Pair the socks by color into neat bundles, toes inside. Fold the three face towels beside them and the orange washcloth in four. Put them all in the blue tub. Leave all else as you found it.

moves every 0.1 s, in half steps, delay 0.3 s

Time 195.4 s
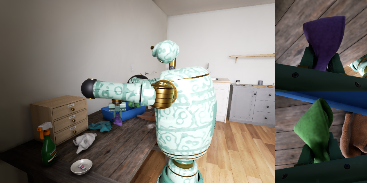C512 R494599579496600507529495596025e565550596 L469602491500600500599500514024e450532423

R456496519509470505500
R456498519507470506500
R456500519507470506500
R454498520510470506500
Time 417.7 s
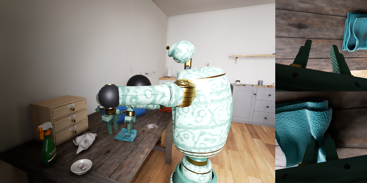C512 R487633517493598481533520592013e555589559 L464608468505598517552483583040e476534391

hold
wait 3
R502488504500500500500
R502470504498500501500
R503458505498500501505
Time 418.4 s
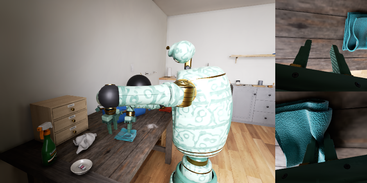C512 R487633517494598482533520592012e555589559 L464608468505598517552483583040e476534391

R504450505498500501500
R504446505496500502500
R503444507496502502500
R502438513496506500500
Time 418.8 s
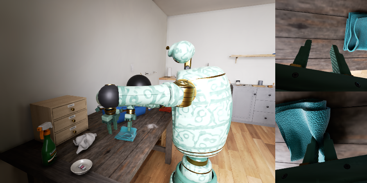C512 R488626518493598481533521592011e554585562 L464608468505598517552483583040e476534391

R502430519496510500500e493468528
R504424527496512502500
R503422534496514502500
R503426539496514502500
